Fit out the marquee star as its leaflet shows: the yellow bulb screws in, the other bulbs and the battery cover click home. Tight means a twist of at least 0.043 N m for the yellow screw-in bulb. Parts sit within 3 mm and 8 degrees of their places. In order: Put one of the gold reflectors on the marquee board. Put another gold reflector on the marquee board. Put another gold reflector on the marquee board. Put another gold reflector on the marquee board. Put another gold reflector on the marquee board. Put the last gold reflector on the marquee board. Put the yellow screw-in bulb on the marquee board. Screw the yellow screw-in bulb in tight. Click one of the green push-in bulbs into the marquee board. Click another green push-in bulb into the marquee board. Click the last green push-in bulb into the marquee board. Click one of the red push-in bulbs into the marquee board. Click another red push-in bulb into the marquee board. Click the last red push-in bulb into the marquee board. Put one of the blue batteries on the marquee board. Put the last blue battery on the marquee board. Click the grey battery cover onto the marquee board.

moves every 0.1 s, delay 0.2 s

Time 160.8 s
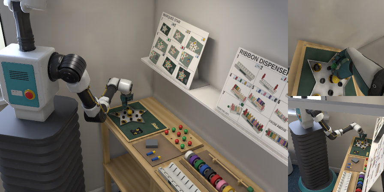C529 R472770704500600500500500600015t514531624i524560625m506561626r490543556l478542551e441722607

hold
R500498498
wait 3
R498499500
R497501500
R497503500t501509498i499498500
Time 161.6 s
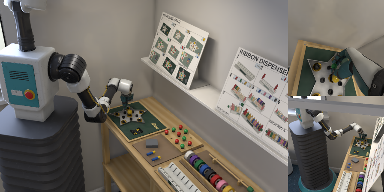C529 R472770704500600500500500600015t514531624i524560625m506561626r490543556l478542551e442722607

R498504500
R499504500
R499503500
R499503499
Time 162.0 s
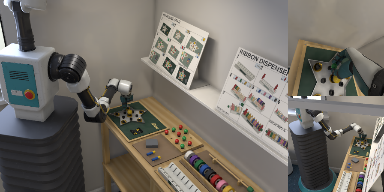C529 R471771704500600500500500600015t515531624i524560625m506561626r490543556l478542551e441722607

R499502499
Ri500496498
hold
hold
